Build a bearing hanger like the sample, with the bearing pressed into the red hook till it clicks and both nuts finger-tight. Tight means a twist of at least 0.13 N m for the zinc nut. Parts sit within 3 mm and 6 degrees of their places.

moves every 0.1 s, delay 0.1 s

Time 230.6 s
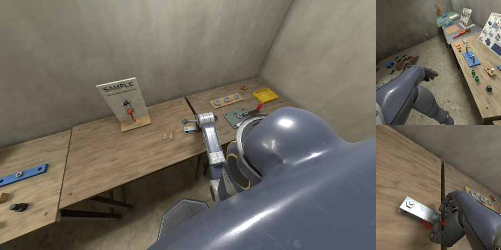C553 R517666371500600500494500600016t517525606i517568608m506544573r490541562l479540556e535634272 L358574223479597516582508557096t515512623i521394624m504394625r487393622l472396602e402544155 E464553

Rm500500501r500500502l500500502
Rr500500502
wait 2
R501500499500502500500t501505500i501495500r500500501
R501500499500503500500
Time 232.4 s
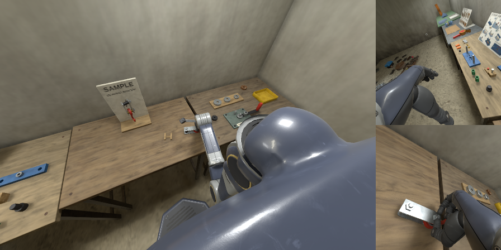C553 R516666371500600500503500600004t517532606i518560609m506543571r490540563l478539557e535634272 L358574223479597516582508557096t515512623i521394624m504394625r487393622l472396602e402544155 E464553

R501503500
R501506500t501507496i502491495l500500499
R501509500
R501512500500502500500t501508496i502489494m500501499r500501499l500500499
R501511500499511500500
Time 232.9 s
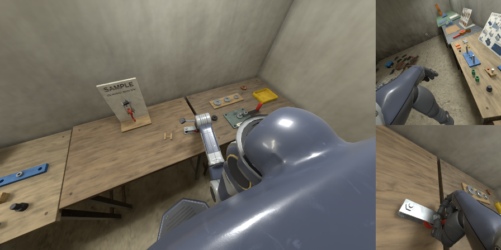C553 R516666371500600501504499600004t517532606i518560608m506543569r490540562l479540556e535634272 L358574223479597516582508557096t515512623i521394624m504394625r487393622l472396602e402544156 E464553

R501510500499521500500t501509496r500501499l500500499
R501508500499526500500t501510495i502487494m500500499r500500499
R501507500499526500500
R501507500499516500500t501511495r500500499l501500499
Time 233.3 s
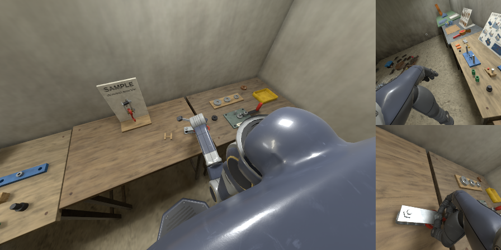C553 R516667371500600501530499596005t518532606i518560608m506544568r490541561l478540555e535634274 L358574223479597516582508557096t515512623i521394624m504394625r487393622l472396602e402544156 E464553

Rt501512494i503486493m500500499
R502507500499501500500
Rt502513493i503485492r500501499
hold
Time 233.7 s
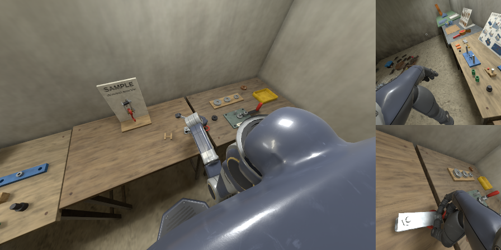C553 R517667371500600501543499590005t517532606i520560608m506544567r490541560l479540554e534634276 L358574223479597516582508557096t515512623i521394624m504394625r487393622l472396602e402544156 E464553

R501506500499499500500t501514493i501485492m500500499l500501499
R501505499499494500500t501514493m500500498r500501498l500501498
R502503499498489500500t500511495i502487494m500500497r500501497
R501502499498491500500t500509496i502489496l500501498
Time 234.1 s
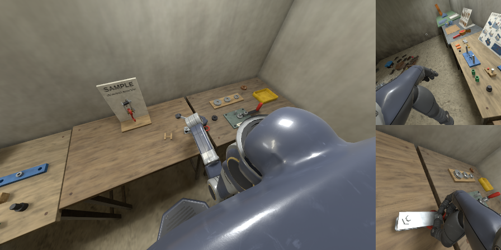C553 R517667371500600501539499592004t518533606i518559607m506544566r490542559l478541553e534634274 L358574223479597516582508557096t515512623i521394624m504394625r487393622l472396602e402544155 E464553

R501500499t499507497i502491497m500501498
Rt499506497i501492497
Rt499505497i501493497r500500499
Rt499504497
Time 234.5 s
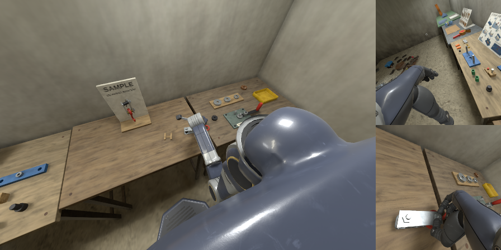C553 R516667371500600500532500595005t519532607i518559608m506545563r490543557l478542551e535634273 L358574223479597516582508557096t515512623i521394624m504394625r487393622l472396602e402544155 E464553

Ri501494498
R501500500t499503498i501496498
R501499500t499501499i500498499
R501498500t500499500i500501500
R501497500t500498500i500502500
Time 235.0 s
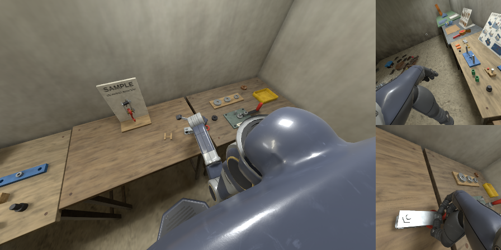C553 R517667371500600500532500595005t518532607i518560608m506545563r490543556l478542551e535634274 L358574223479597516582508557096t515512623i521394624m504394625r487393622l472396602e402544155 E464553

Rt500496501i500503500
Rt500495500i500504499
Rt499496500i499506500m500499505r500500503l501498502
Rt499498499i499504500m500500506r500499504l500499502
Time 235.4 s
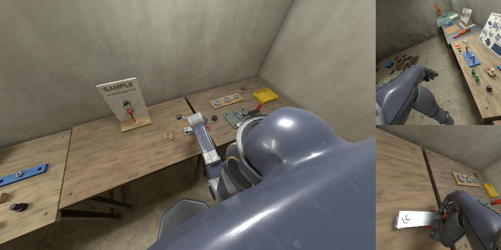C553 R517666371500600500532500595011t518528607i518563608m506545563r490543556l478542551e535634274 L358574223479597516582508557096t515512623i521394624m504394625r487393622l472396602e402544155 E464553

Rm500500506r500498507l500498505
Rt500505500i501495500m500499507r500498508l501499507
R501500500500501500500t500505500
R501499500500503500500i501495500
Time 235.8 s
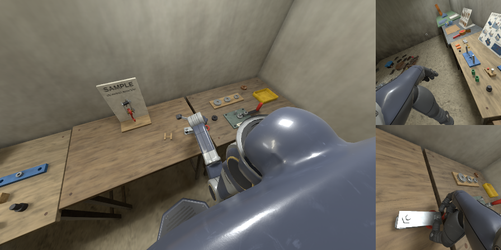C553 R517666371500600500532500595013t518527607i517566608m506544571r490540564l478539557e535634274 L358574223479597516582508557096t515512623i521394624m504394625r487393622l472396602e402544155 E464553

R501499499500504500500t500502500i500495500l500500501
R501499499500503500500t500502500i500495500
R501499500500503500500t500502500i500495500
R501500500500503500500t500502498i501496497r500500499
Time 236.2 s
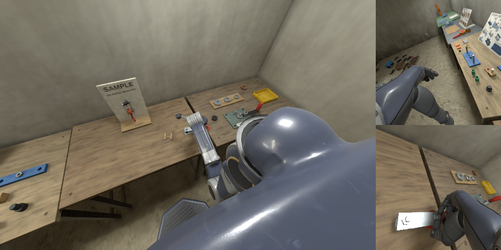C553 R517666371500600500536500593006t518531607i518560608m506543574r490540566l479539560e534634274 L358574223479597516582508557096t515512623i521394624m504394625r487393622l472396602e402544155 E464553

R501500499500504501500t501511493i502489492m500500498r500500497l500500498
R501500499500503500500t502519489i504482487m500500497
R501499499500502500500t503521488i505480486m500500497r500500497l501500497
Rt503522487i505478485m500500497r500500497
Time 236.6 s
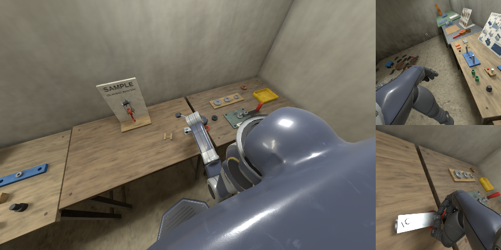C553 R517666370500600500541500591004t517532606i518560608m506543572r490540564l479539558e534634275 L358574223479597516582508557096t515512623i521394624m504394625r487393622l472396602e402544155 E464553

Rm500500497r500500497l501501497
Rt503522486m500500497r500500497
Ri505478484m500500497r500500497l500500498
R501500500500501500500m500500497l500500498
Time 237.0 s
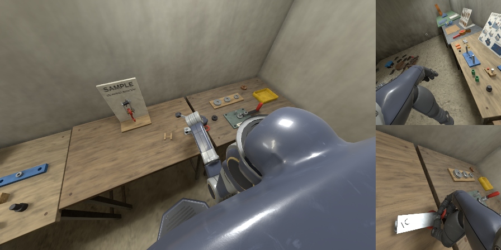C553 R517666370500600500542500591004t517532607i518559609m506543568r490540561l479540555e534634275 L358574223479597516582508557096t515512623i521394624m504394625r487393622l472396602e402544155 E464553

Rm500500497r500501497l500500498
hold
R501502500m500501498l500501498
R501504500
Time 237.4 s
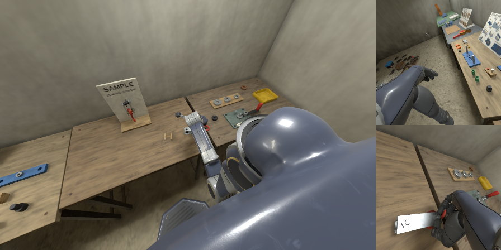C553 R517666370500600499542500591004t517532607i518560609m506543565r491541557l479540553e534634275 L358574223479597516582508557096t515512623i521394624m504394625r487393622l472396602e402544155 E464553

R501507500r499501499
R501509500500502500500
R501509500500511500500
R501509500499522500500m500501499r500502499l500501500
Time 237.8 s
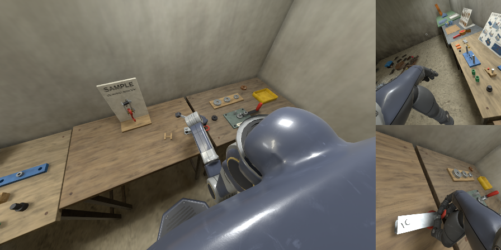C553 R516666371500600501543500590005t517532607i518560609m506544563r490541556l479541551e534634276 L358574223479597516582508557096t515512623i521394624m504394625r487393622l472396602e402544156 E464553

R501509499499526500500
R501509499499525500500
R501509499498516500500
R502509499498506500500
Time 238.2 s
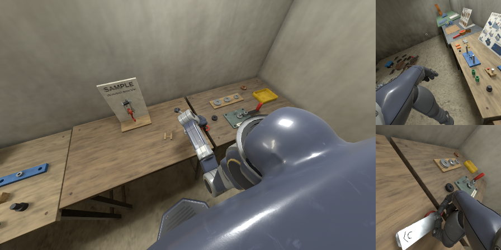C553 R516666371500600502568499573005t516533606i518560608m506545563r490543556l478542551e530633282 L358574223479597516582508557096t515512623i521394624m504394625r487393622l472396602e402544156 E464553

hold
hold
R502507499499494500500t504518490i504480488
R502505499499489500500t503514492i503484491
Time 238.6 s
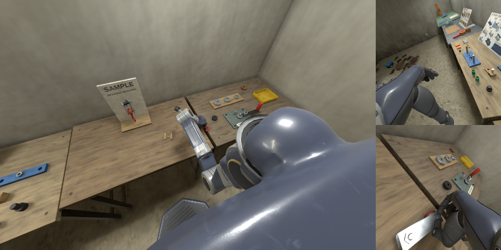C553 R516666371500600501575499567005t516533606i518560608m506545562r490543556l478542551e529633283 L359574223479597516582508557096t515512623i521394624m504394625r487393622l472396602e402544156 E464553

R502503499499492500500t502511494i502487493
R502501500499497500500t501509495i502489494
R502501499499499500500t501507496i502490495
Rt500506497i501491496
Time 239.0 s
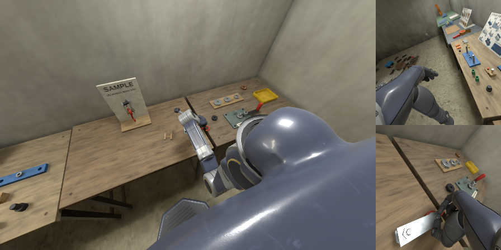C553 R516666371500600500567500575005t517532607i518560609m506545562r490543556l478542551e531633280 L358574223479597516582508557096t515512623i521394624m504394625r487393622l472396602e402544155 E464553

Rt500505497i502492496
hold
Rt500507496i502491495m500500501r500500501
R501500500500501500500t500514492i502485491m500499502r500499502l501499501
R501500500500502500500t501521487i504479485
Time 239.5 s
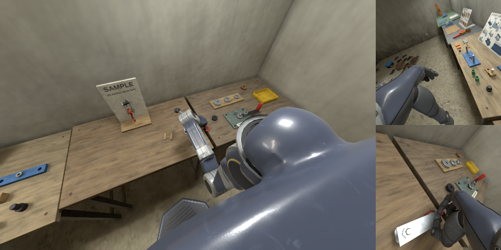C553 R517666370500600500567500575005t518532607i519559609m506545563r490543556l478542551e531633280 L358574223479597516582508557096t515512623i521394624m504394625r487393622l472396602e402544155 E464553

Rt502522486i503478484r499500500
Rt503523486i502477484m500500499l500500499
Rr500501499
Rm500501499l500501499
hold
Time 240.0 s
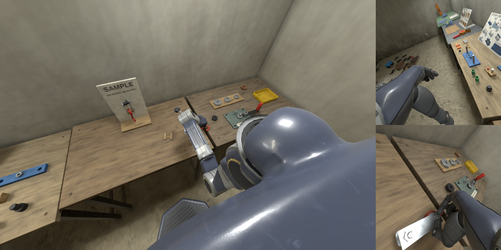C553 R516666370500600500568500574004t516533607i518559609m506545563r490543557l478541551e531633280 L358574223479597516582508557096t515512623i521394624m504394625r487393622l472396602e403544155 E464553

hold
R501500499500501500500
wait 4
R501501500
R501503500
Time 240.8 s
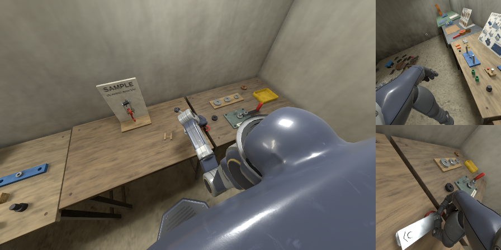C553 R516666370500600500568500573005t516533607i518560610m506545563r490543556l478542551e530633281 L358574223479597516582508557096t515512623i521394624m504394625r487393622l472396602e402544155 E464553

R501505499
R501508499
R501511500499503500500
R501511499499512500500
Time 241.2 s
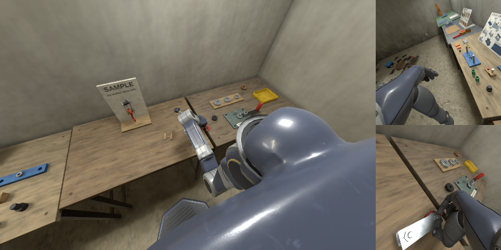C553 R516666371500600501569499573005t515533607i518560609m506545563r490543556l478542551e530633281 L358574223479597516582508557096t515512623i521394624m504394625r487393622l472396602e402544155 E464553

R501511499499521500500
R501511499498526500500
R501511498498526501500
R502511498498517500500
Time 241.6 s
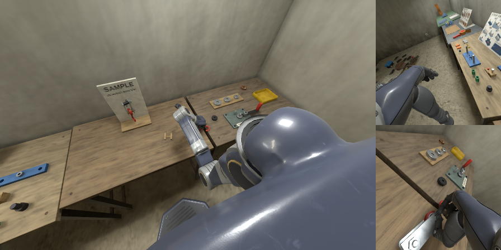C553 R516666371500600502585499552005t514533606i518560609m506545563r490543556l478542551e526632287 L358574223479597516582508557096t515512623i521394624m504394625r487393622l472396602e402544156 E464553

hold
hold
R502508498498494501500t506521488i505478485m500500499r500500499
R502506498498489501500t505516491i504481488
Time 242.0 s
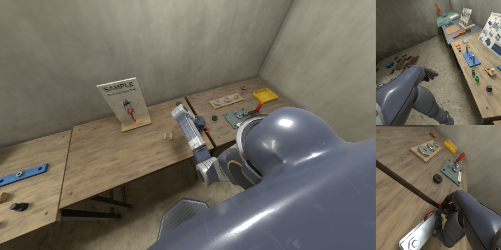C553 R516666371501600501591499541005t515533606i518560609m506545563r490543556l478542551e524631290 L359574223479597516582508557096t515512623i521394624m504394625r487393622l472396602e402544156 E464553

R502503498499492500500t504512494i503485492
R502501498t502510495i502487493
Rt502508496i502489494
R502501499t502507497i502490495
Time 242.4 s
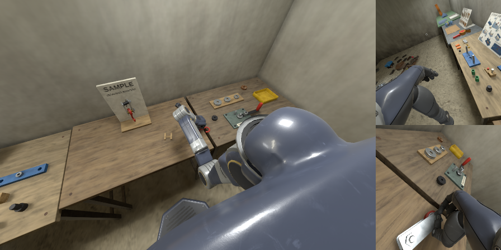C553 R516666370500600500587500550005t516533607i518560609m506545562r490543556l478542551e526632287 L358574223479597516582508557096t515512623i521394624m504394625r487393622l472396602e402544155 E464553

Ri502491495
R501501499t501506497i502492496
Rt500504498i501494497
Rt500501499i500498499
Rt499499500i499501500
Rt500497500i500502500
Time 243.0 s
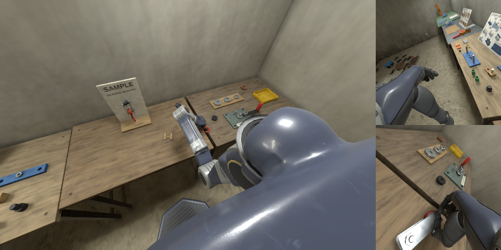C553 R516666370500600500587500549005t517532607i518560609m506545562r490543556l478542551e526632287 L358574223479597516582508557096t515512623i521394624m504394625r487393622l472396602e403544155 E464553

Rt500496502i500504500
Rt500495501i500504500
Rt499490501i498512499m500499505r500498504l500498504
R501499500t499490500i498513499m500498507l500499503
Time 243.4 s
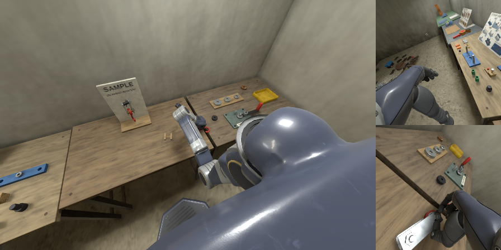C553 R516666370500600500587500549013t516527608i518565609m506545562r490543556l478542551e526632287 L358574223479597516582508557096t515512623i521394624m504394625r487393622l472396602e402544155 E464553

Rt500493500i499509499m500499508r500498507l501498505
Rt500497498m500500506r500500504l500500503
Rt500499499m500500505r500500504l500500503
Rt500500499l500500502
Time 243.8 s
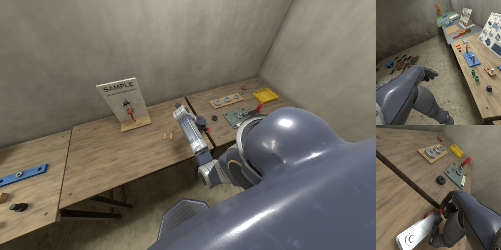C553 R516666370500600500587500549026t516518607i517576608m506544572r490541563l478540556e526632287 L358574223479597516582508557096t515512623i521394624m504394625r487393622l472396602e403544155 E464553

R501498500500499501500r500500502
R502491499502498501500l501500501
R504484499504497502500r500499501
R507480499507494505500r500499501l500500501
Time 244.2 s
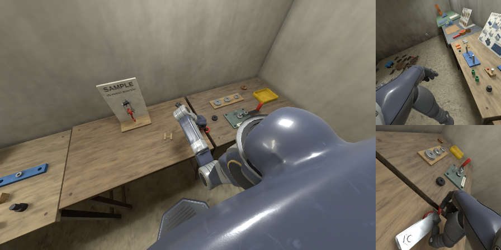C553 R517663370499600502586500551026t516518606i517576608m506543574r490541565l479540558e526632286 L358574222479597516582508557096t515512623i521394624m504394625r487393622l472396602e403544154 E464553

R511479499509492507500l500499501
R513480499510490507500
R514481500511490508500
R514481501510490509500
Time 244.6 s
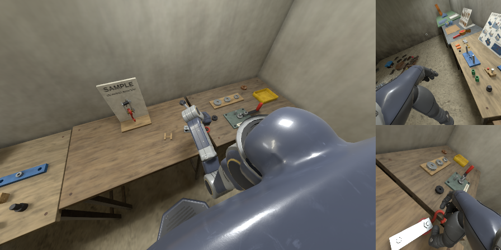C553 R520654370488598515578500562026t516518606i517576608m506543574r490540566l478539559e531634279 L358574223479597516582508557096t515512623i521394624m504394625r487393622l472396602e402544155 E464553

R515481501510490509500
R515481500509491509500
R515482500509491509500
R513485501508492508500
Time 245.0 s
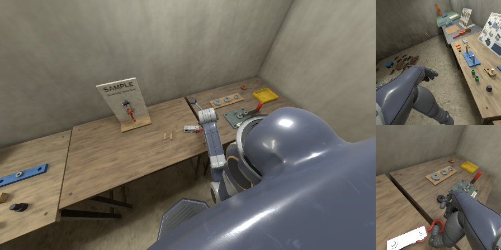C553 R525647371474593524569501572026t516518606i517576608m506543574r490540566l478539559e536634270 L358574223479597516582508557096t515512623i521394624m504394625r487393622l472396602e402544155 E464553

R511488500506494507500
R507493500503496504500
R503498500
hold
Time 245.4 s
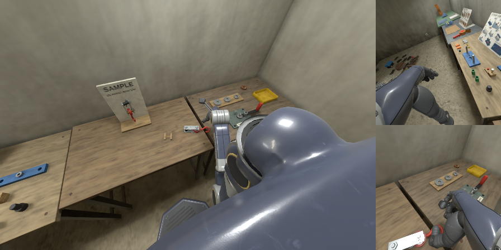C553 R529641372463588529562500579026t516518606i517576608m506543574r490540566l478539559e536634266 L358574223479597516582508557096t515512623i521394624m504394625r487393622l472396602e402544155 E464553

hold
hold
hold
hold
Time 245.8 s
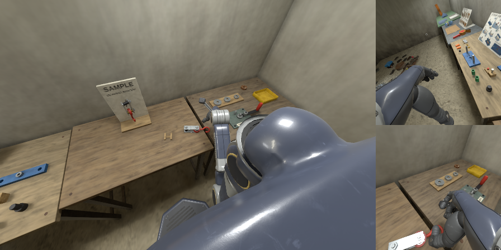C553 R529641372463588529562500579026t516518606i517576608m506543574r490540566l478539559e536634266 L358574223479597516582508557096t515512623i521394624m504394625r487393622l472396602e402544155 E464553

hold
hold
hold
hold
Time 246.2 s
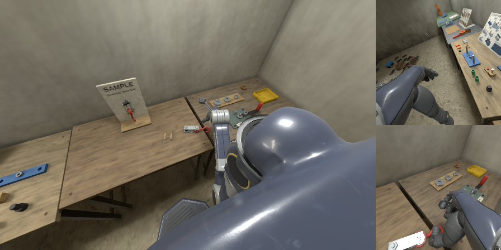C553 R529641372463588529562500579026t516518606i517576608m506543574r490540566l478539559e536634266 L358574223479597516582508557096t515512623i521394624m504394625r487393622l472396602e402544155 E464553

done
